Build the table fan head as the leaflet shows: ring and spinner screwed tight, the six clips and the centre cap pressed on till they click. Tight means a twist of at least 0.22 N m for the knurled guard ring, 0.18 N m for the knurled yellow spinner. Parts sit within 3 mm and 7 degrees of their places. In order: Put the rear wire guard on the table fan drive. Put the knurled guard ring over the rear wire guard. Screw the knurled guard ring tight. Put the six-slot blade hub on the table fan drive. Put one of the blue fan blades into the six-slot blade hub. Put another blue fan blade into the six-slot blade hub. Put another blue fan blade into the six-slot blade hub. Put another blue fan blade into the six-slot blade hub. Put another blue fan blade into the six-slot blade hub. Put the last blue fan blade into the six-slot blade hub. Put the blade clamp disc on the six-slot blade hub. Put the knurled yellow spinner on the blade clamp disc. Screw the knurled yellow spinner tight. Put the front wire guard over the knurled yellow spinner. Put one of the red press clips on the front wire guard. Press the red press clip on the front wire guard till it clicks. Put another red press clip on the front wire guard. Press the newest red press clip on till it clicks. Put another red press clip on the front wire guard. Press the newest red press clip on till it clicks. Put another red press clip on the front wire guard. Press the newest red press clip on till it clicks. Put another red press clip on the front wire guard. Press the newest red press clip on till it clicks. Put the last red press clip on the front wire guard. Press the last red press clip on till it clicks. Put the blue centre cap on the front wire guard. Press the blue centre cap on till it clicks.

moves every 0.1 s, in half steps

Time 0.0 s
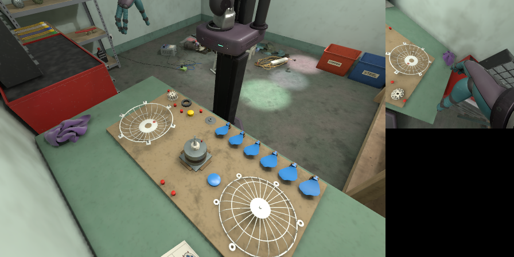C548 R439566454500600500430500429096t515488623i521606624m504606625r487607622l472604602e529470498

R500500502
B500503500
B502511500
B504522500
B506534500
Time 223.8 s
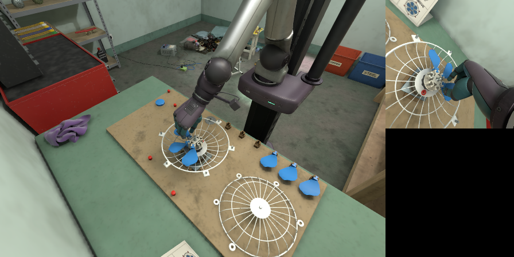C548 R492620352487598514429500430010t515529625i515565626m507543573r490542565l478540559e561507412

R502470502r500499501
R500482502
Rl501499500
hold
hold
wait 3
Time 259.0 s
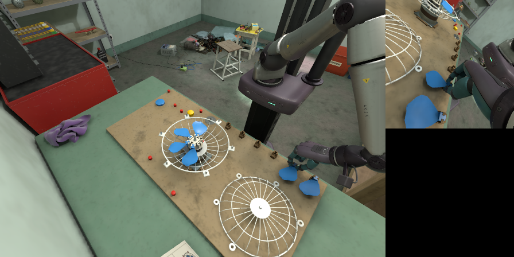C548 R588644331493599507432490573001t515534624i517557625m507545563r490542556l478542551e592531366

R496490512465500463500
R498488510472500472500
R502488504496500496500
R504488496524500524500
R506490492533500535500
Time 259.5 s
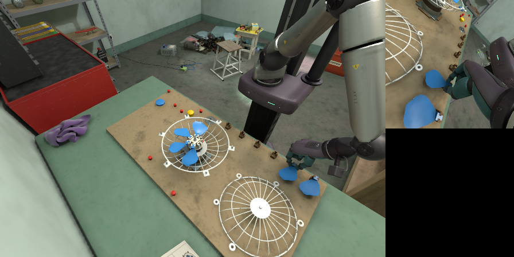C548 R588644332501600500432501573002t516534624i517557625m507545563r490542556l478542551e588525371

R504490494528500528500
R502490502502500504500
R498490510474500476500e463454541
R496490512465500465500
R498490510472500474500
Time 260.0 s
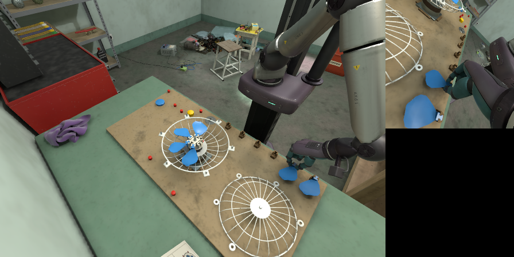C548 R588644332505600495432508573002t516534624i517557625m507545563r490542556l478542551e588526371

R502490504498500498500
R504490496524500524500
R506490494535500535500
hold
R500490502502500504500
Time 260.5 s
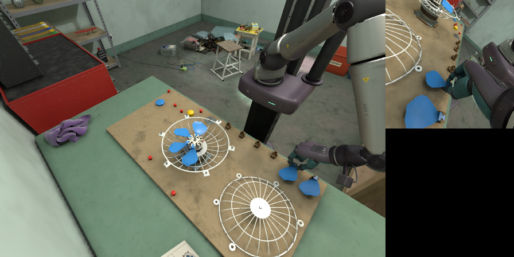C548 R588644331493599508432489573001t515535624i517557625m507545563r490542556l478542551e592531366

R496490510474500476500
R496490512465500465500
R498490510472500472500
R502490504498500496500
R504490496526500524500
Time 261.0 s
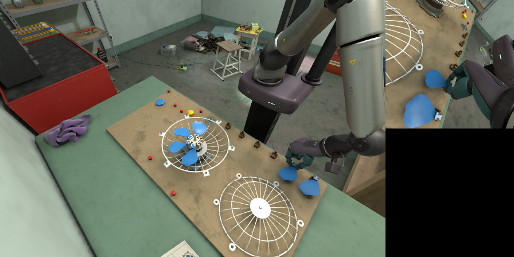C548 R588644332506600494432509573002t516534624i517557625m507545563r490542556l478542551e587523373

R506490494535500537500e541560443
hold
R500490502502500504500
R498492510474500476500
R496490512465500465500
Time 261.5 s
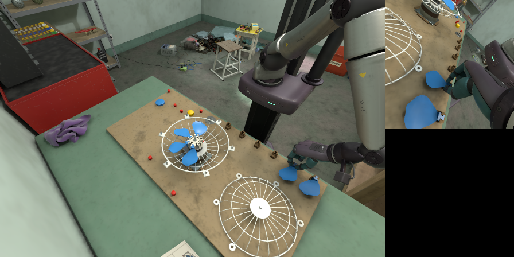C548 R588644332500600500432500573001t515534624i517557625m507545563r490542556l478542551e590529368

R498490512472500472500
R502490504496500496500
R504490496526500524500
R506490492535500535500
R504492494528500528500
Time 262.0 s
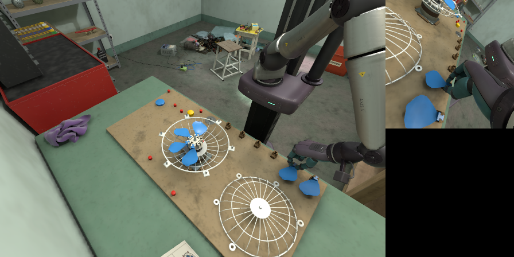C548 R588644331495600506432493573001t515535624i517557625m507545563r490542556l478542551e590528368

R500492502502500504500
R498492510474500476500
R496490514465500465500t506531485i506470483r499501499
R498490512472500472500
R502490506492500492500
